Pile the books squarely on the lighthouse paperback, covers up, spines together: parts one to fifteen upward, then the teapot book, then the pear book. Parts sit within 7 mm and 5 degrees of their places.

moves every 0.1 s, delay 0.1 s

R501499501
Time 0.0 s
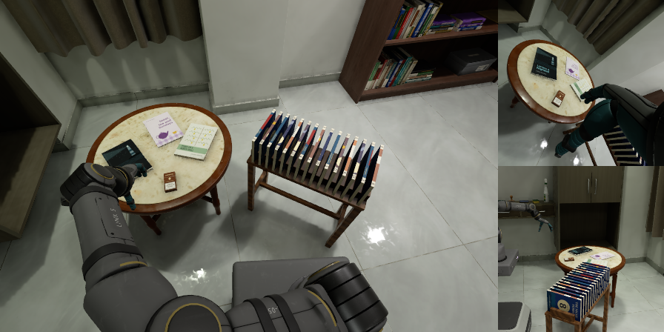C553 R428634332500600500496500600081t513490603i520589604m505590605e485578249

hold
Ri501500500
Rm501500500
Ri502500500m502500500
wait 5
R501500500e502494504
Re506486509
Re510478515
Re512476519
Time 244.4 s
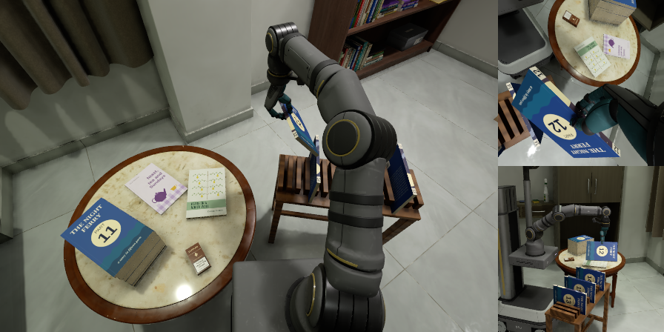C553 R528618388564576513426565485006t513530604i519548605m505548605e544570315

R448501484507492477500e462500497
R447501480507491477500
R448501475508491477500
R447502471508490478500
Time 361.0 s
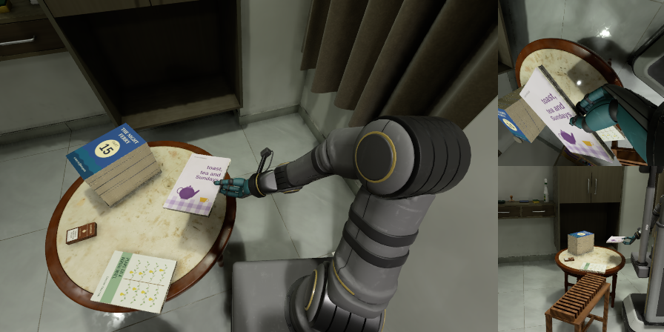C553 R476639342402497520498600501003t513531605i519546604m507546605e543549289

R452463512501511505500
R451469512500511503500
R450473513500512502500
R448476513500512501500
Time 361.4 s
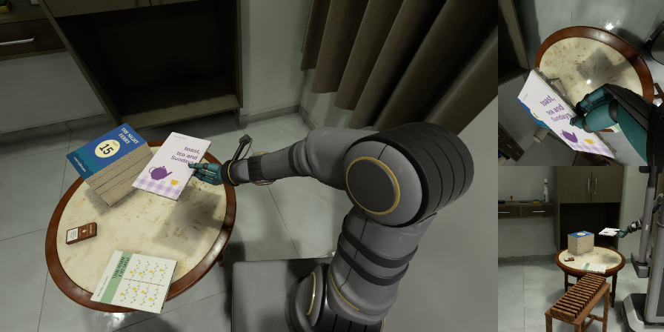C553 R462628346405493531494600502003t513531605i519546605m507546605e539548285

R447478514500512501500
R446480514500512500500
R448483513499511499500
R451486512498510497500i498487494m497488494
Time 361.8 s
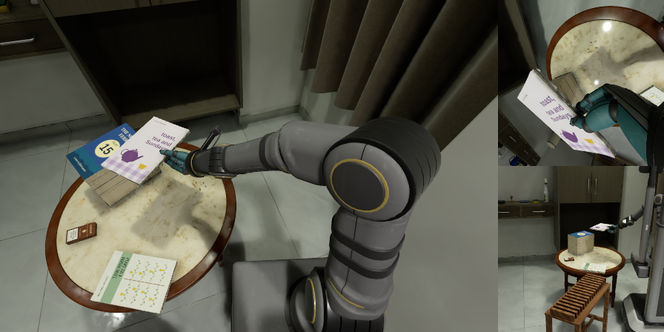C553 R442619352411493546493600503003t513531604i519546605m507546605e532550289

R455489511498509497500
R458490511498509497500
R461491510498508497500
R463491510498508497500e469513503
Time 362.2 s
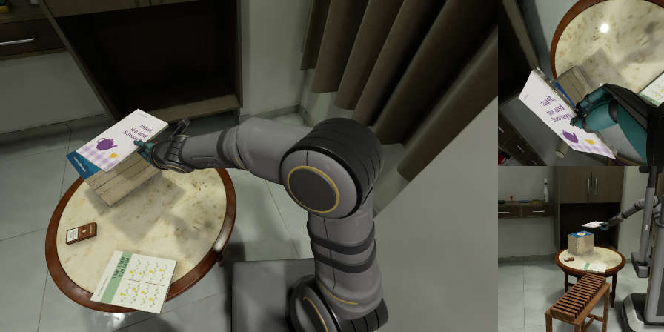C553 R428616355416497554497600501003t512531604i518546605m506546605e523552289

R466492510498507497500
R469493510499507497500
R471493509499506498500
R472494508499506498500
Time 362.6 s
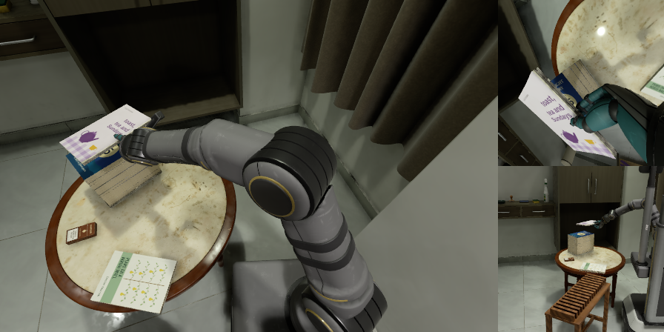C553 R414614359421502562501600498003t512531604i518546605m506546605e511558292

R474494508498506498500
R475495507498505498500
R478495506499504498500
R481496505499504498500
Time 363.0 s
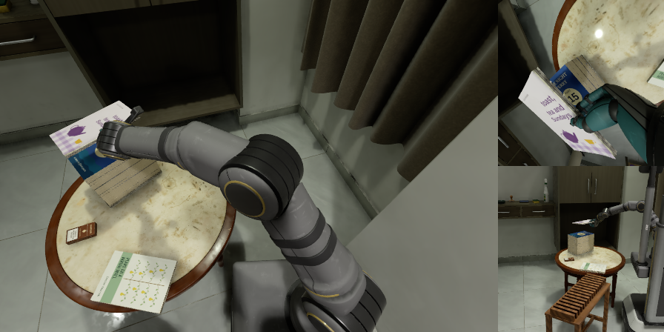C553 R406612361425505566504600496003t512531604i518546605m506546605e505563294

R486497504
hold
Rt503529485i499487495m498487493
hold
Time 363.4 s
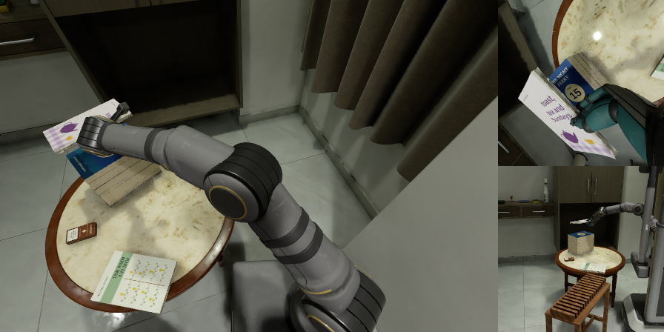C553 R401612363428508569506600495003t512531604i518546605m506546605e500569295

hold
Ri497489495
hold
R501498500
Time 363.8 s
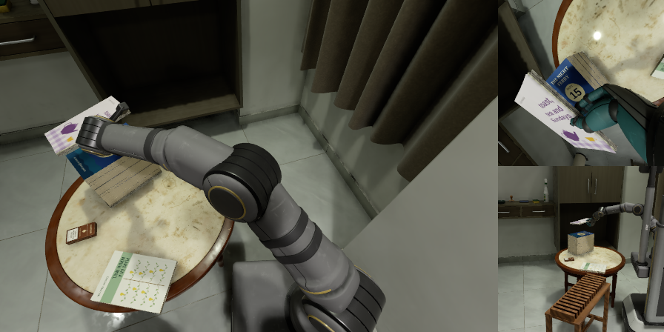C553 R401612363428507569506600495003t512531604i520546605m507547605e500569295

hold
hold
hold
hold
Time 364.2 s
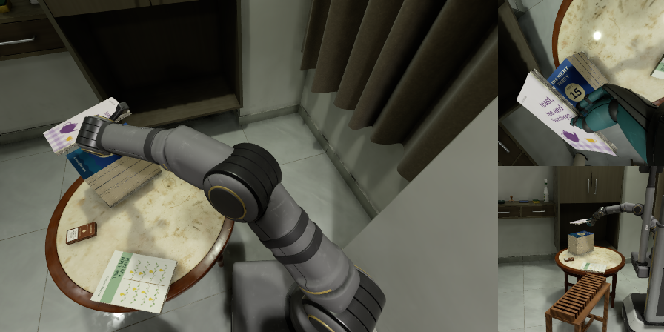C553 R401611363428507569506600495003t512531604i519546605m507546605e500569295

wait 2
R502507500500500501500
R502518501
R502536501499499502500t504529485i499488495m497486492
R502549502498498502500
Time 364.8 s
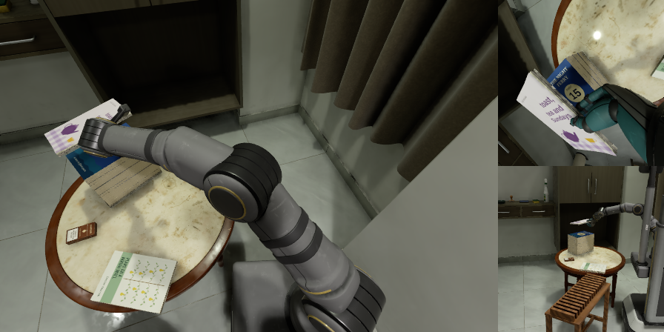C553 R401615363428507569505600495003t512531604i519546605m507546605e500569296

R503557502497498503500
R503555502i497490496
R503548500499499501500
R502539499501499499500
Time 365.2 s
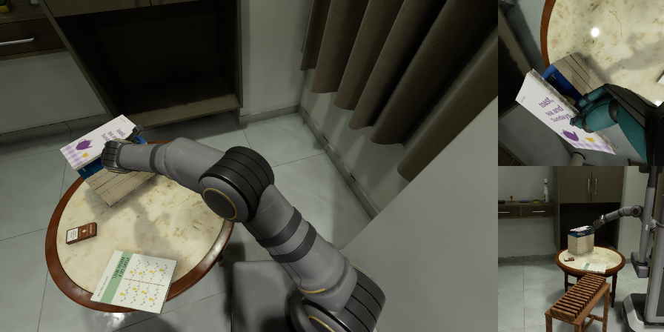C553 R401631364426507567502600493003t513531605i521546605m506546605e497573297

R502529499502499498500
R502521499503499498500
R502512500
R501505500501500499500
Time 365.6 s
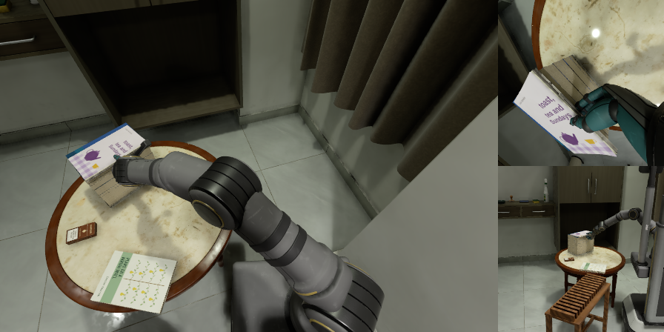C553 R402643363426507566504600494003t513532604i521546605m506546605e493577296

Ri497488494
hold
hold
hold
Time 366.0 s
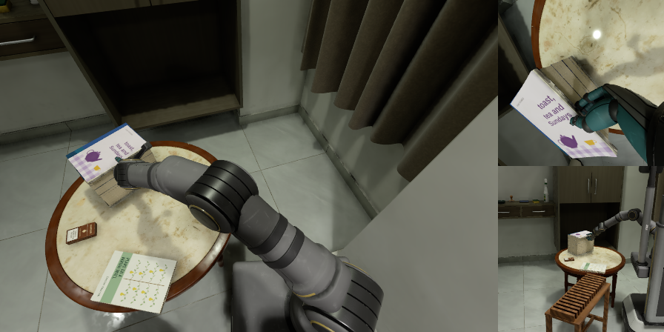C553 R402645363426507567505600495002t513532604i521546605m506547605e492578295

hold
hold
R502500500t502515494i498494498m499493497
Rt499500500i500499500m500499500
Rt500499500i500501500m500501500
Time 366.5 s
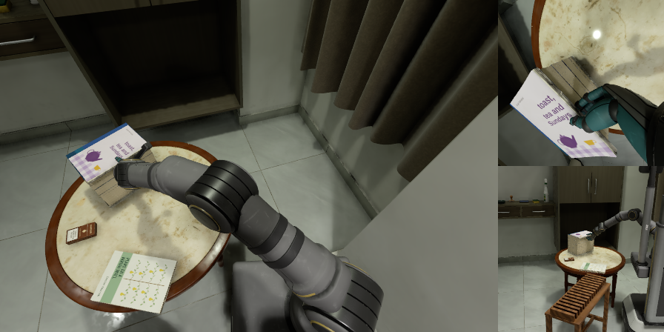C553 R402645363426507567505600495004t513530605i522547605m506547605e492578295

Rt500499500i500502500m500502500
Rt500499499m500502499
R503499498t500498500i500503500m500503500
R507499495500499500500t500492500i500508500m500508500
R511499491500497500500t500493500i499507500
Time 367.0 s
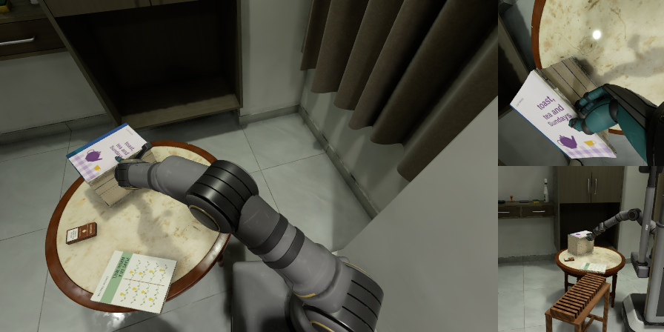C553 R403645363426507567505600495011t513527605i522550605m506550605e492577294

R513498488500494500500t500495500m499505500
R512496488500492500500t500499500i499502500
R507490489500491500500
R500484491500491500500
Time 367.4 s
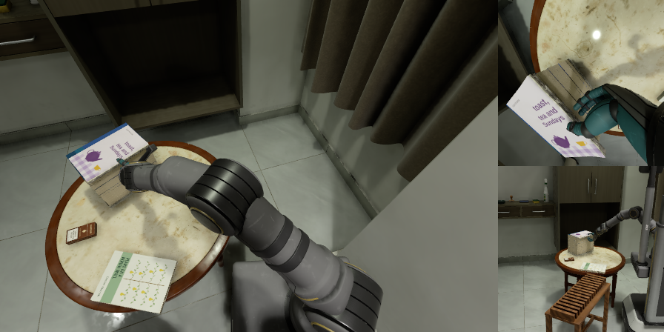C553 R406644359421507561506600496022t513522605i520556605m505557605e496572293

R494486496500492500500
R492492501500494500500
R493497504
R495498504
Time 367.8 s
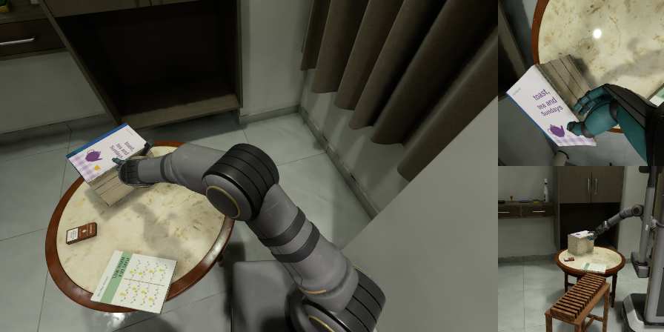C553 R405640357417507555506600496022t513522605i520556605m505557605e500571298

R497499503
R498499504
R498500503
R497499503
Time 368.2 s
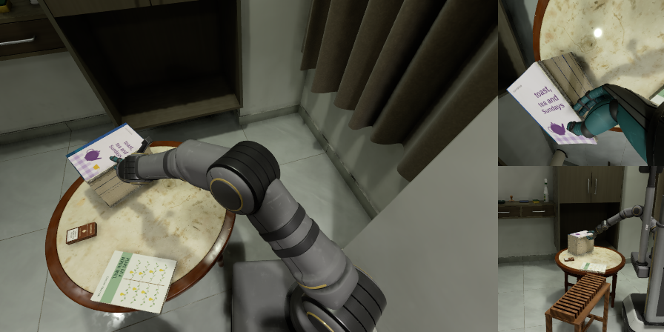C553 R403640359416507554506600496022t513522605i520556605m505557605e500573301

R497499503
R497499503
R498499503
R498499503
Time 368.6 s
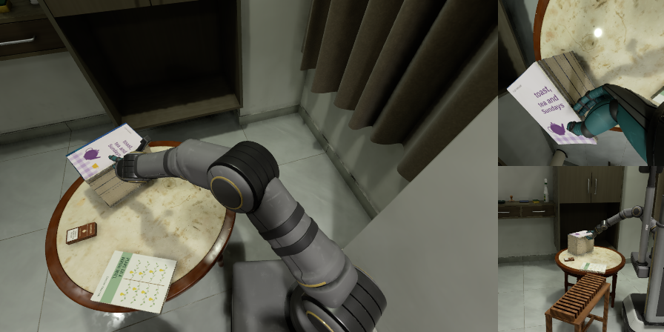C553 R402640360416507554506600496022t513522605i520557605m505557605e500574302

R497500503
R497500503
R497499503
R498499503
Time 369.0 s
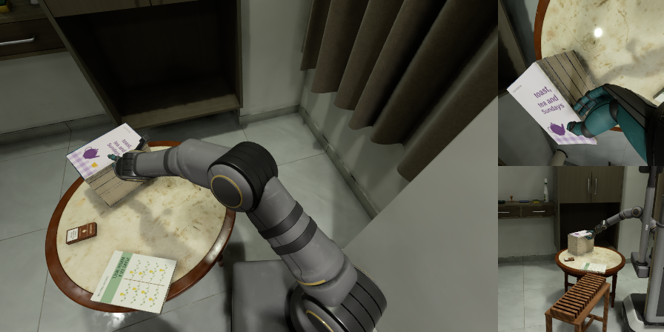C553 R401640361416507554506600496022t513522605i520557605m505557605e500576303

R497499503
R497499503
R497499503
R498499503
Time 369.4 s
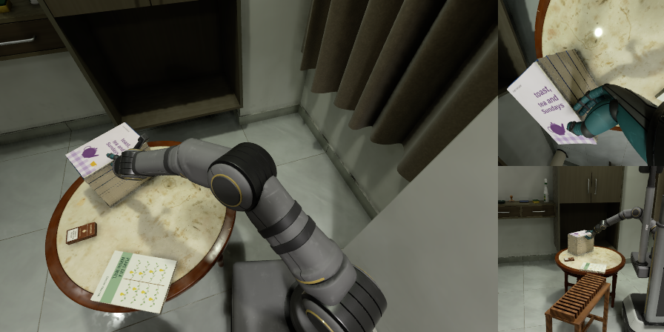C553 R399640361416507554506600496022t513522605i520557605m505557605e500577304

hold
hold
hold
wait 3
R506497497t500495500i500505500m500505500
